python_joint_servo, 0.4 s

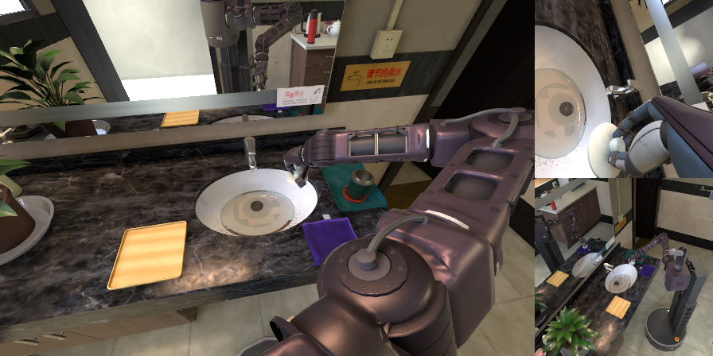R joints 56 102 -78 125 41 -48 46, 370 -442 185, 0 -31 -95, 100 -6 2, 13, tips 12 24 104, 20 50 106, 5 50 104, -9 36 47, -18 35 43. Torso joints 720. Base. Head -44 46. Camera 107 -60 638, 49 -48 -72, -70 -71 0
arm.servo_j([0.983, 1.788, -1.358, 2.190, 0.709, -0.843, 0.797])
arm.gripper.move(0.013)
arm.move_thumb(0.012, 0.024, 0.104)
arm.move_index(0.020, 0.050, 0.106)
arm.move_middle(0.005, 0.050, 0.104)
arm.move_ring(-0.009, 0.036, 0.047)
arm.move_little(-0.018, 0.035, 0.043)
torso.move(0.720)
base.move(0.000, 0.000, 0.000)
head.move(-0.776, 0.808)

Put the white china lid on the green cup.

arm.servo_j([0.936, 1.971, -1.429, 2.041, 0.764, -0.678, 0.825])
arm.gripper.move(0.000)
arm.move_thumb(0.014, 0.039, 0.099)
arm.move_index(0.019, 0.040, 0.102)
arm.move_middle(0.005, 0.044, 0.102)
torso.move(0.719)
head.move(-0.774, 0.808)
